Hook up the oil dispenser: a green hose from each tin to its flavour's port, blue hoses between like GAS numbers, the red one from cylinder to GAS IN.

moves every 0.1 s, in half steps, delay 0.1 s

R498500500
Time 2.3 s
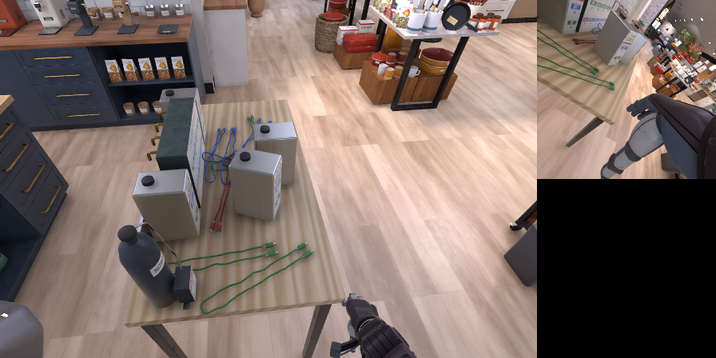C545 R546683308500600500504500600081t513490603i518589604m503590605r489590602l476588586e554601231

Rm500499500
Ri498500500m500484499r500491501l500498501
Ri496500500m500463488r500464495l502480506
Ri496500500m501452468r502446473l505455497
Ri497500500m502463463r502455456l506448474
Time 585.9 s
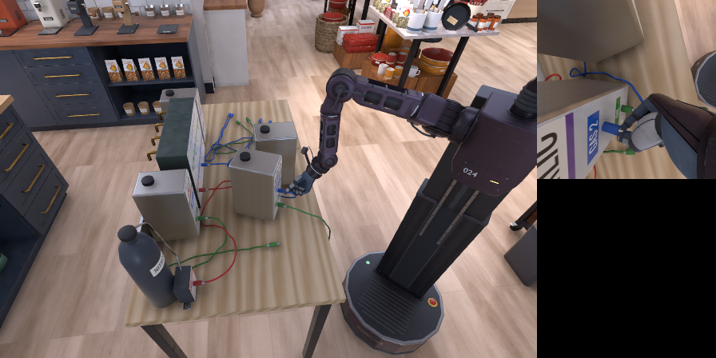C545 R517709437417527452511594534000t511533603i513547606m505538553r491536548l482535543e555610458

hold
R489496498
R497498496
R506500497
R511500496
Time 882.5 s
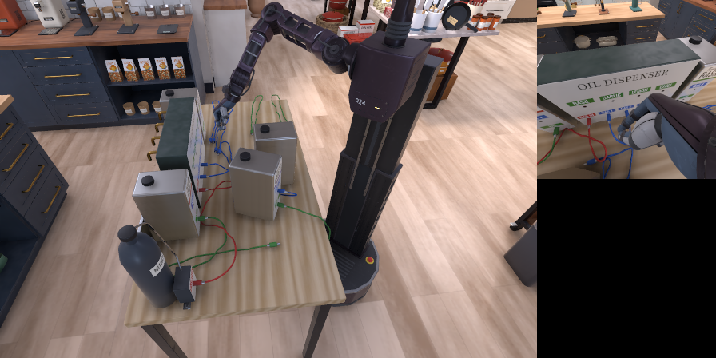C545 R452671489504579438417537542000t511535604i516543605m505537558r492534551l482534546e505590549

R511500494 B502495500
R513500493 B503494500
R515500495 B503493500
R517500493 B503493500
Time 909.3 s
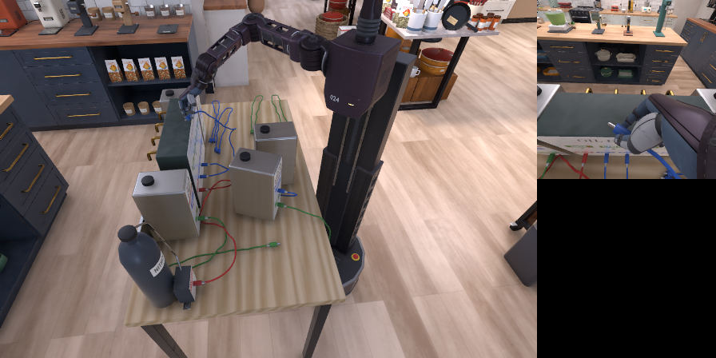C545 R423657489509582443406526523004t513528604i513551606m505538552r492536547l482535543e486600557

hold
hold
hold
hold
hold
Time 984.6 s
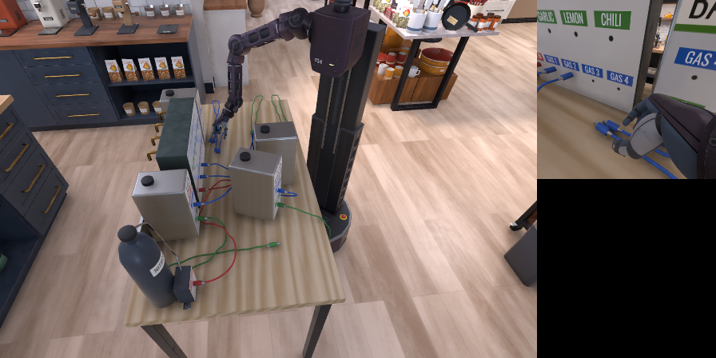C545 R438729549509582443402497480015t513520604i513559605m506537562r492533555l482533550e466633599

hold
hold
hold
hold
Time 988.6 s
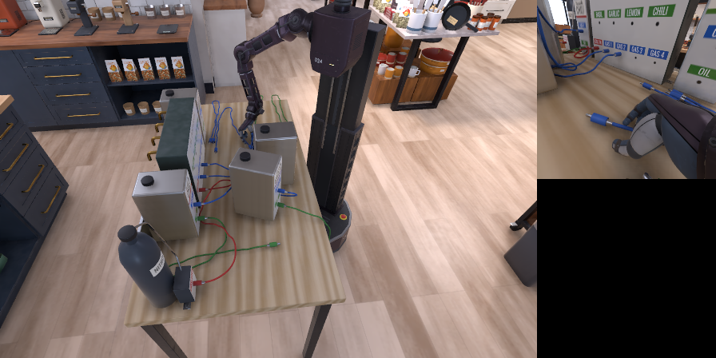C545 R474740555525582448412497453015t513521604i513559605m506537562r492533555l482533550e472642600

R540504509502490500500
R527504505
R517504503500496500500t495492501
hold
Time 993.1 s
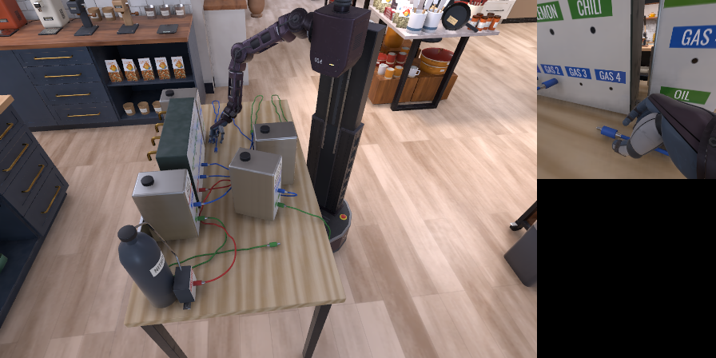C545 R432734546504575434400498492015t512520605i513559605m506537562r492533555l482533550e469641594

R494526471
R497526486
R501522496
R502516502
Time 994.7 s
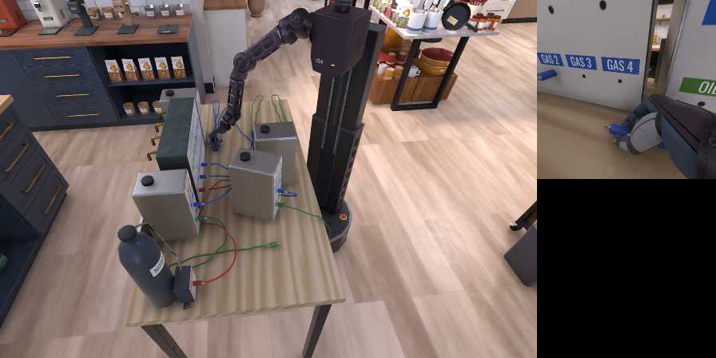C545 R430740540502577436400496493004t515528604i513551605m506537561r492534554l483533549e471648586

R506502501m500500497r500500498l500500498
R506492501r499500498
R504472499m500500497r499500498l499500498
R504452499
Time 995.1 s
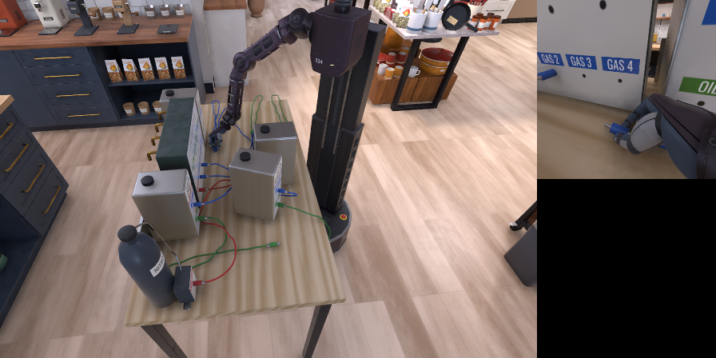C545 R431740540502576436400497493002t515529604i513551605m506537557r492533552l483533546e471647586

R506444499t500520492i504479491m500500497r500500498
R506448499t500522491i504478490r500501498l500501499
R504468497t501525489i505475488m500500498
Rt501522490i504477489m500501498l500501499
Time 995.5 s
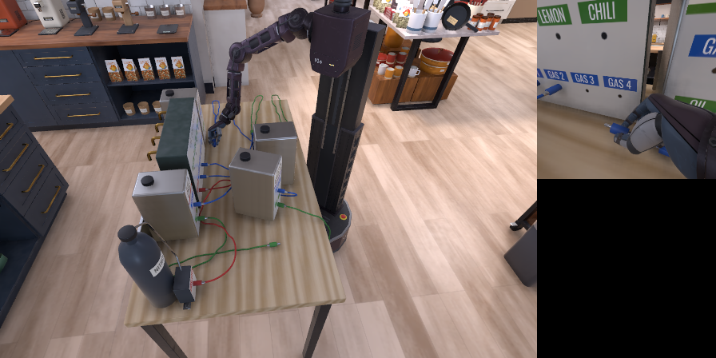C545 R431730540502576435400497493003t515529604i513551605m506537554r492533549l482533544e467638593

Rt500515495i502484494r500501499l500501499
Rt500512496i502487495
Rr500501499
Rr500501499
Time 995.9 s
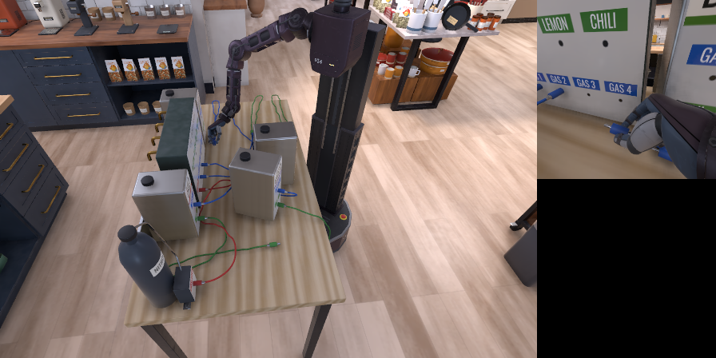C545 R431729540503576435400497493004t514528604i513551605m506538553r492534548l482534543e467637593

Rl500501500
hold
hold
R502498498500502498500
R503498495499506494500
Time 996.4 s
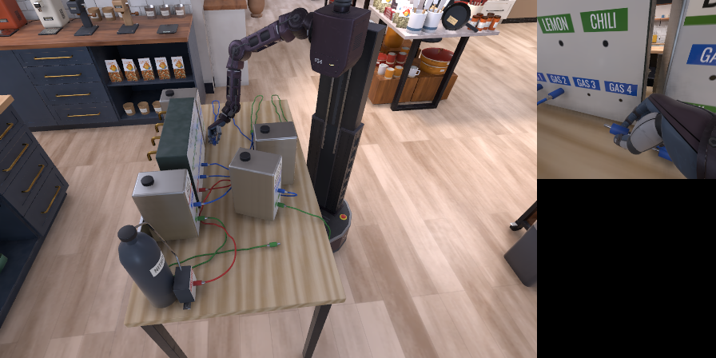C545 R431729540503575434400497493004t514528604i513551605m506538553r492535547l482535543e467637593

R506496491500512488500
R508496486499518484500
R509494482496526478500
R512494477493530473500
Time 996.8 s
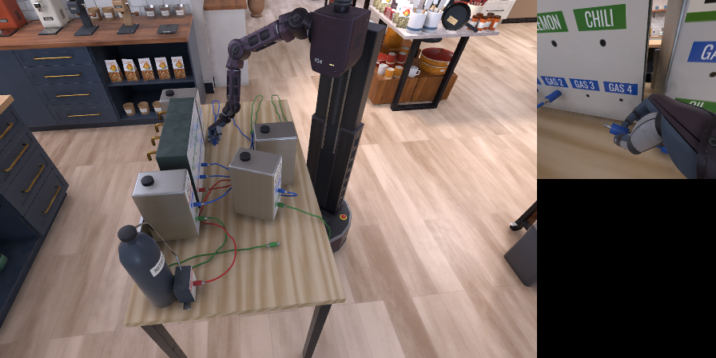C545 R432728539503575434400504500004t514528604i513551605m506538553r492535547l482535543e466636593

R513492473488536468500
R515492471485542464500t502513496i502488496r500501499
R516492468482546461500
R516494468482548461500t502514495i502487495
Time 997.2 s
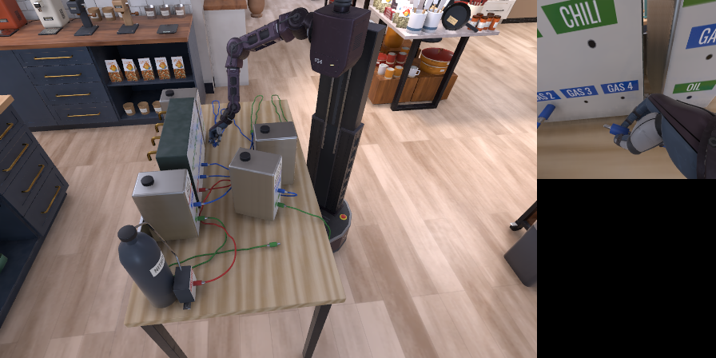C545 R434727534501569427407527524004t514528604i513551605m506538553r492535547l482535543e465634591

R516494466481552465500t501513495
R514496467481552467500t500514495
R512496465482554469500
R510496466483556473500
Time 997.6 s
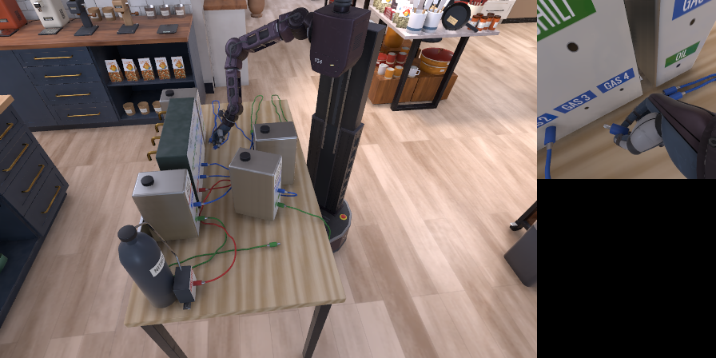C545 R436726527490559420430553548004t514528604i514551605m506538553r492536547l482535543e464634588

R506496466485556476500
R502498467488556478500
R496498470490550480500
R495498473491544483500
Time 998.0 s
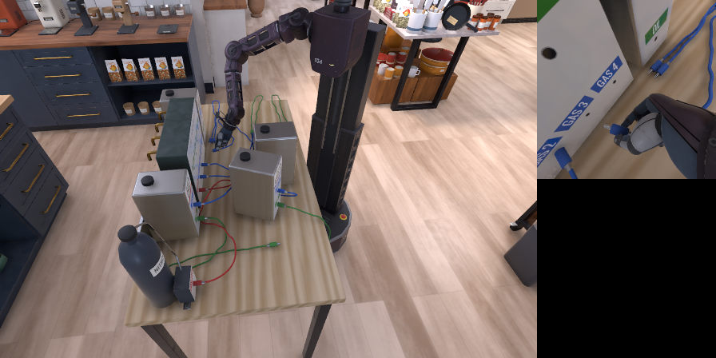C545 R436725520469554422464569562004t514528604i514551605m506538553r492536547l482535543e464636582

R492498477493536487500
R491500483494528491500
R490498488497518494500
R488498492497512496500
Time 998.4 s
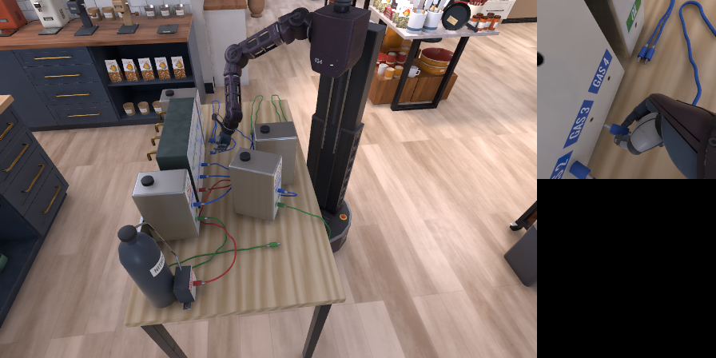C545 R434725516454553429488575564004t514528604i514551605m506538553r492536547l482535543e464638576

R491498496
R493498497
hold
hold
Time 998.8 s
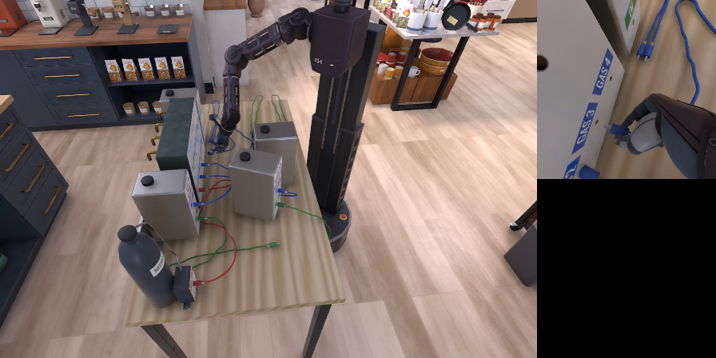C545 R432725515452553431492576564004t514528604i514551605m506538553r492536547l482535543e464638575

R502500500
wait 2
R500498500500504498500
R496498499
R491498498501506496500
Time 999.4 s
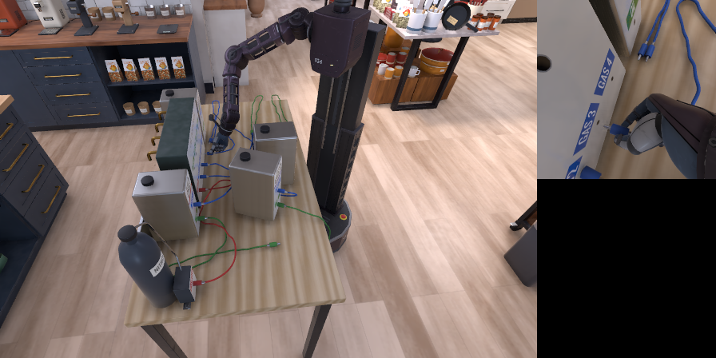C545 R431725515451554431493576564004t514528604i514551605m506538553r492536547l482536543e464638574

R491498498501506496500
hold
hold
hold
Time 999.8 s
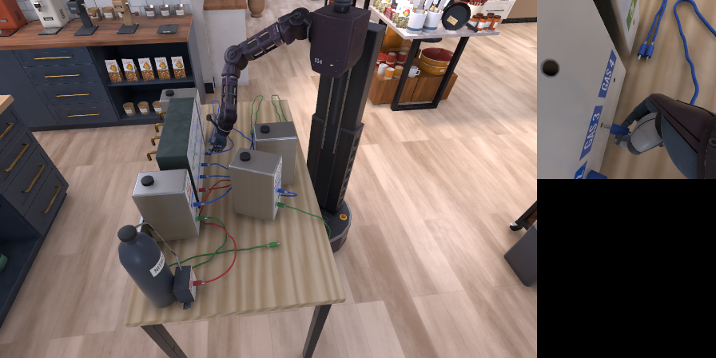C545 R429725514450555433497576565004t514528604i514551605m506538553r492536547l482536543e464637573

R498498500
R496500499
R494500499
R494498499
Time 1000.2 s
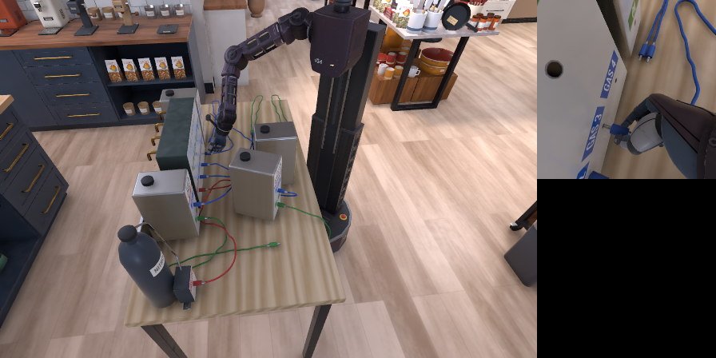C545 R428725514450555433497576565004t514528604i514551605m506538553r492536547l482536543e464637573

R492498500
R491498498
R489498498t502515495i502485495
R489498496t503518493i503482493
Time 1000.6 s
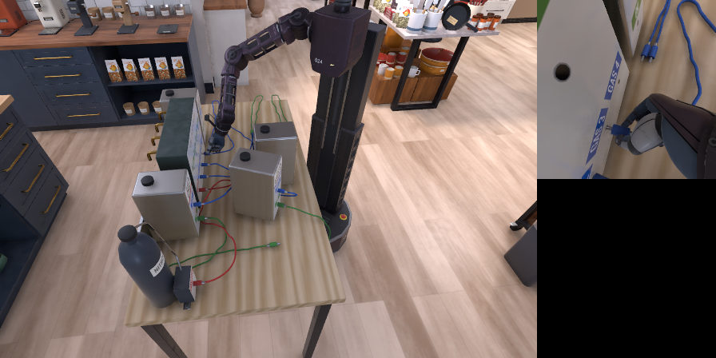C545 R427725514450555433497576565004t512529604i513552605m506538553r492536547l482535543e464637572

Rt504521492i504479491
R491498498t505523490i505476489
Rt505525489i505473487
Rt506527487i506471485
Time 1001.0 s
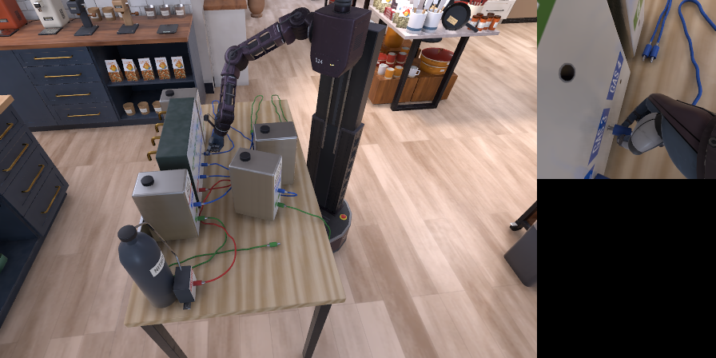C545 R426725514451555433497576565003t510530603i513552605m506538552r492536547l482535543e464637572

hold
R497496496t507527487
R501490496
R501488496
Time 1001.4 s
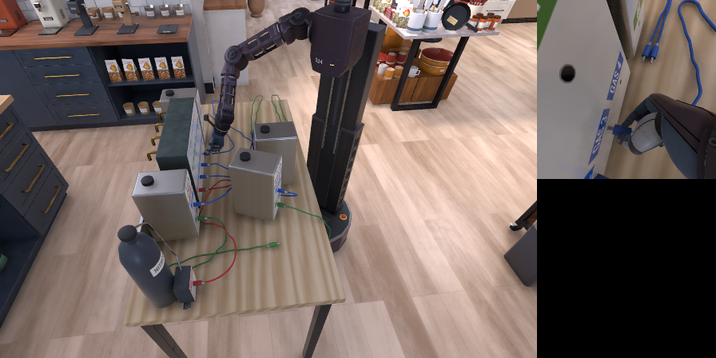C545 R426725514451555433498576565002t510530603i513552605m506538552r492536547l482535543e464637572

R497492496
R491496496
R489496494
R487496494
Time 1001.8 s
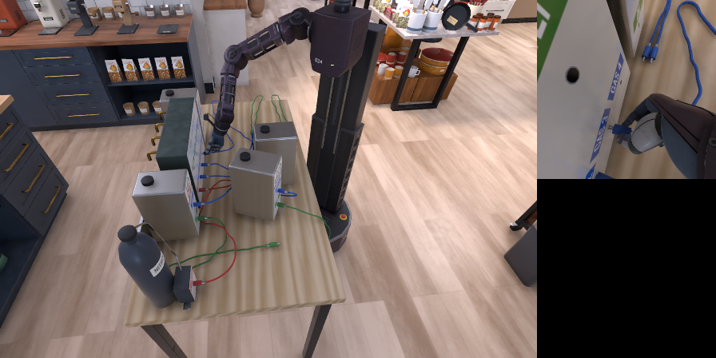C545 R426724514451555433498576565002t511530604i513552605m506538552r492536547l482535543e464637572

hold
hold
hold
R500498498t504524488i505473487m500500501r500500501
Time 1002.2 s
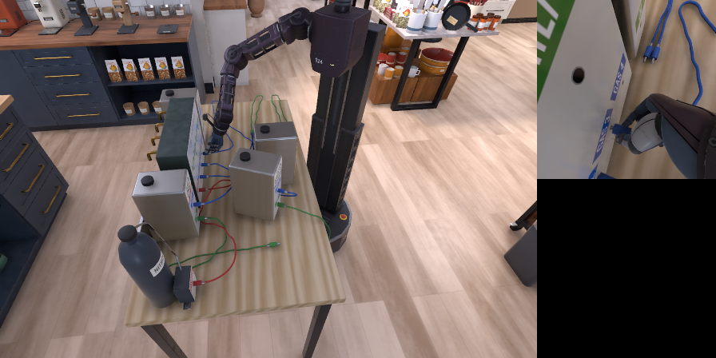C545 R425724514451555433498576565002t511531604i513552605m506538552r492536547l482535543e464637572

R504500501t503511495i503485494m500498503r500500503l501499503
R504502501t502496500i501500499m499499508r500498507l501498505
Rt501490501i499506500m499499505r500498504l501498506
Rt501490501i499507500m500500503r500499502l500499503
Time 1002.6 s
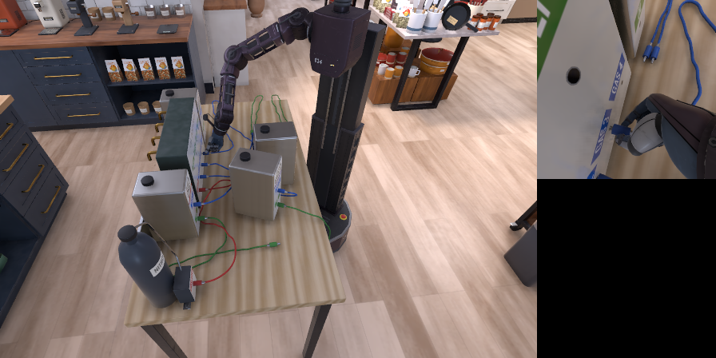C545 R426725514450555433498576565004t512528603i514553605m505536557r492535551l483534546e464637572

Rm500500502r500500502l500499503
Rt500497500i499502500l500500503
Rl500500503
Rt500501500i500499500m500500502r500500502l500500503
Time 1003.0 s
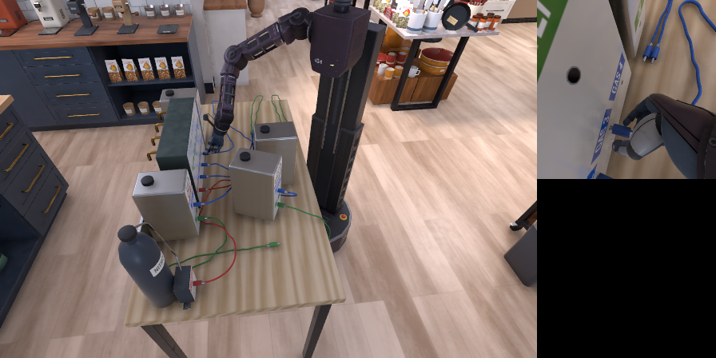C545 R426725514450555433497576565015t513520604i512559605m505536560r492534554l482533550e464637572

hold
Rm500500502l500500501
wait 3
Rl500500499
hold
hold
Rl500500499
Rl500500499
Rl500500499
Rl500500499
hold
hold
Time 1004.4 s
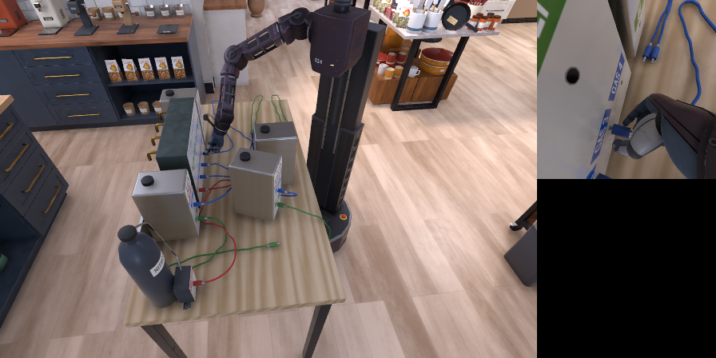C545 R426725514450555433497576565014t513521604i513559605m505536562r492534555l483533550e464637572

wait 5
Rl501500500
hold
hold
hold
hold
R513500502500498502500
R521502504499496504500
R525504505499496506500l500500501
R525504503499496506500
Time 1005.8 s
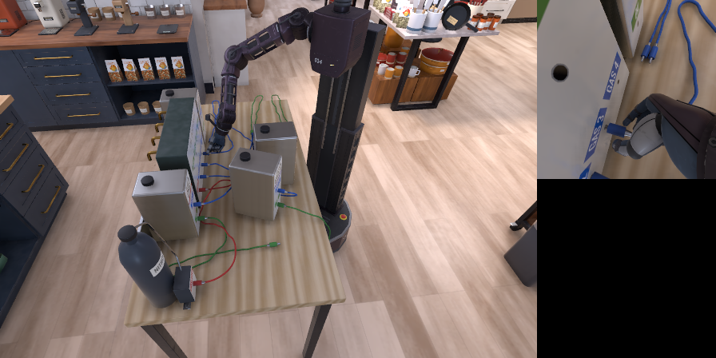C545 R428725515451554432495576564014t513521604i513559605m505536562r492534555l483533550e464637573

R517502503l499500501
hold
R502498500
hold
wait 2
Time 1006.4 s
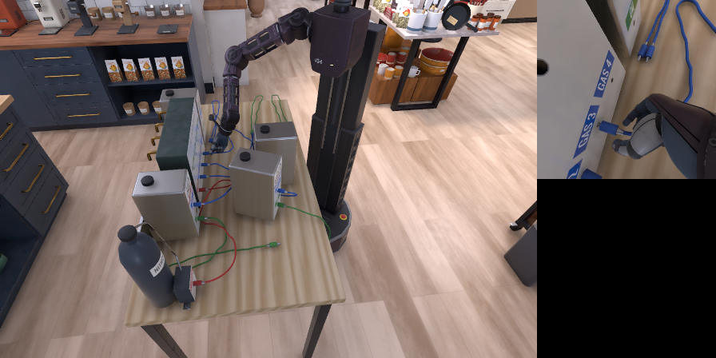C545 R431725515450553431492576564014t513521604i513559605m505536562r492534555l482533550e464638574

Rl501500499
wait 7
Rl500500501
hold
hold
hold
hold
hold
Rl500500499
hold
Rt500504500i500496500
hold
Rt500504500i500496500
Rt500504500i500496500
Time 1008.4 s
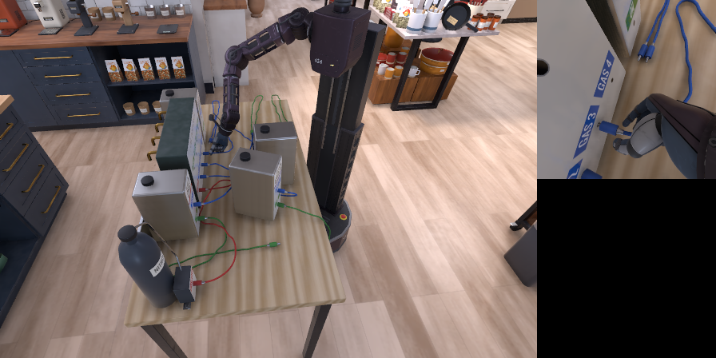C545 R431725515450553431492576564011t513523604i513556605m505536562r492534555l482533550e464638574

Rt500504500i500496500
Rt500504500i500496500
Rt500504500i501495500
Rt500504500i501495500
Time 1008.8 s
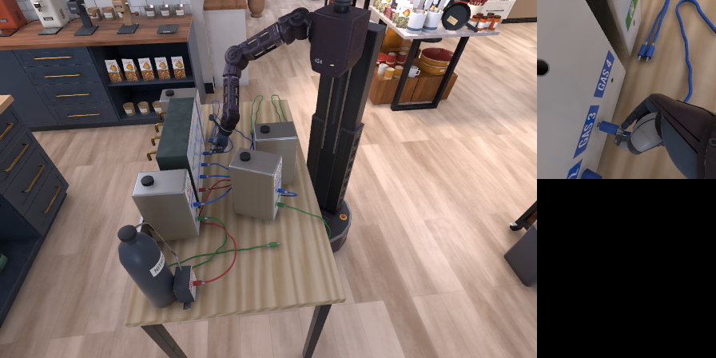C545 R431725515450553431492576564003t513528604i513551605m505536562r492534555l482533550e464638574

Rt500504500i501495500
Rt499504500i500495500
Rt501507498i501493498
Rt502520492i503481491m500500498r500500498l500501498
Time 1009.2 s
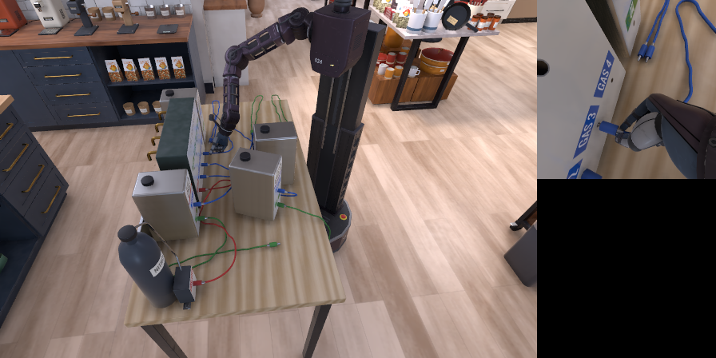C545 R431725515450553431492576564000t512530605i513548606m505536562r492534555l482532550e464638574

Rt504530485i506471484m500500497l500500498
Rt504531484i506469482r500500497l501500498
Rm500500497l501500498
R498498498m500500497r500500498
R496498499r500500498l500500498
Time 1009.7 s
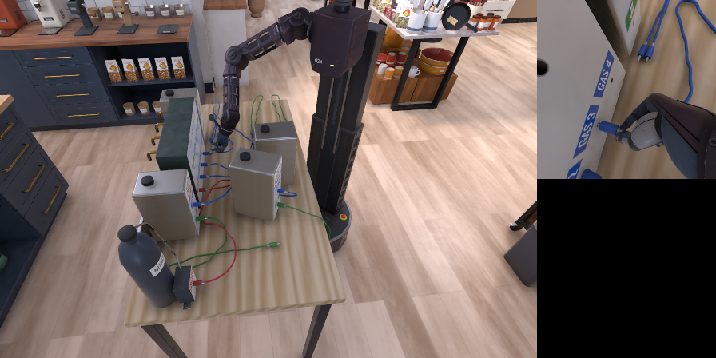C545 R431725515450553431492576564000t513532604i514547606m505536559r492534553l483533547e464638574

Rm500500497r499500498l500500498
hold
Rm500500497r500500498l500500498
hold
hold
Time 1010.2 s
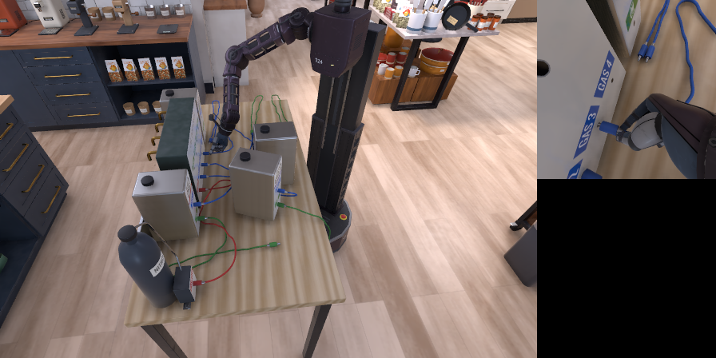C545 R431725515451553431493576564000t513532604i513547606m505536555r492534550l482533545e464638574

R495498497m500501499r500501498l500501499
R493496495
R489494494
R487494494
R485496495
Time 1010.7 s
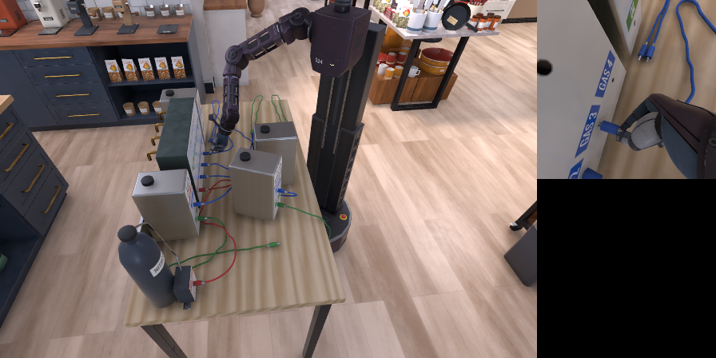C545 R430725515451553431493576564000t512532604i513547606m505537553r492535548l482534543e464638574

R483496495
R481496496m500500499r499501499l500501500
R480496494
R478496494
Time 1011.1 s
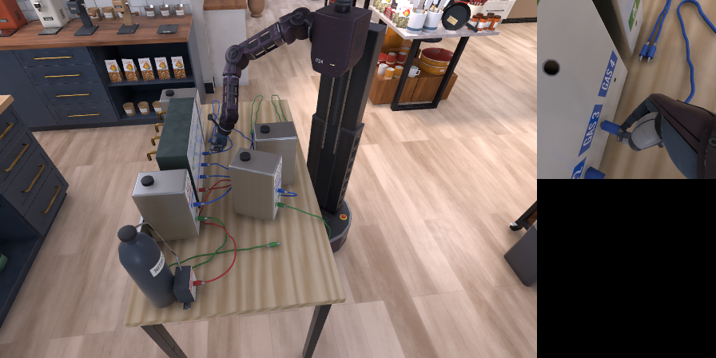C545 R430725515451553431493577564000t511533604i513548606m505537553r492535548l482534543e464638574

R478494492
R478494492
hold
hold
